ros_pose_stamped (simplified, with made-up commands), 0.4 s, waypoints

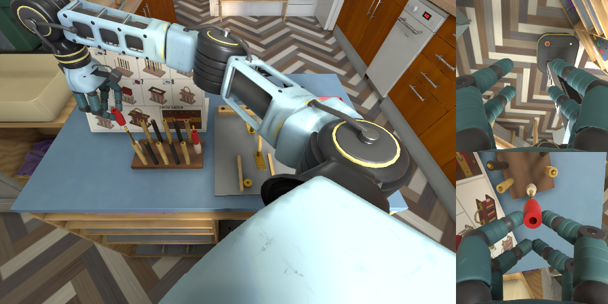R 591 -165 200, 0 -1 -100, -42 91 0, 15, tips 18 -15 131, 19 16 131, -19 6 128, -19 -6 128. L 343 280 370, 0 0 -100, 0 -100 0, 40, tips 19 28 131, 19 -28 131, -19 -28 131, -19 28 131. Base. Head -51 54. Camera 100 -56 564, 37 -45 -81, -77 -63 0
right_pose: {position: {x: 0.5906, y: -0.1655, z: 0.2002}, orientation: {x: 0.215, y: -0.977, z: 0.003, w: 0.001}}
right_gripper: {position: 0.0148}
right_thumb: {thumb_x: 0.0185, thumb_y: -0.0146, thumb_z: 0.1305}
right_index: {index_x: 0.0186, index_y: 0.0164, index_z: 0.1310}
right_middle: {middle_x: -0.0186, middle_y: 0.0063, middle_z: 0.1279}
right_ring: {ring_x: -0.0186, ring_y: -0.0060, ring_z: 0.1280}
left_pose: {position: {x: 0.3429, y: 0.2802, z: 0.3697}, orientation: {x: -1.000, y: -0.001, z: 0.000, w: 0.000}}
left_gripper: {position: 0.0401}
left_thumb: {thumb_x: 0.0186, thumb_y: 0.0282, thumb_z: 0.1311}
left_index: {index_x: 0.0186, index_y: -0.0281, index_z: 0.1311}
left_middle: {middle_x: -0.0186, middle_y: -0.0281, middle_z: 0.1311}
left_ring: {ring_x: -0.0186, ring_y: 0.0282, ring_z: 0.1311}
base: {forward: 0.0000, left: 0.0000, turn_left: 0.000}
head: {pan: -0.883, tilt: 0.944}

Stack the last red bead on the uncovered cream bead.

right_pose: {position: {x: 0.5928, y: -0.1685, z: 0.1775}, orientation: {x: 0.215, y: -0.977, z: -0.009, w: 0.008}}
right_gripper: {position: 0.0000}
right_thumb: {thumb_x: 0.0185, thumb_y: -0.0053, thumb_z: 0.1269}
right_index: {index_x: 0.0186, index_y: 0.0006, index_z: 0.1250}
right_middle: {middle_x: -0.0186, middle_y: 0.0006, middle_z: 0.1254}
right_ring: {ring_x: -0.0186, ring_y: -0.0003, ring_z: 0.1255}
left_pose: {position: {x: 0.3427, y: 0.2804, z: 0.3697}, orientation: {x: -1.000, y: -0.001, z: 0.000, w: 0.001}}
left_gripper: {position: 0.0402}
left_thumb: {thumb_x: 0.0186, thumb_y: 0.0276, thumb_z: 0.1313}
left_index: {index_x: 0.0186, index_y: -0.0276, index_z: 0.1316}
left_middle: {middle_x: -0.0186, middle_y: -0.0276, middle_z: 0.1316}
left_ring: {ring_x: -0.0186, ring_y: 0.0276, ring_z: 0.1315}
base: {forward: -0.0001, left: -0.0001, turn_left: 0.000}
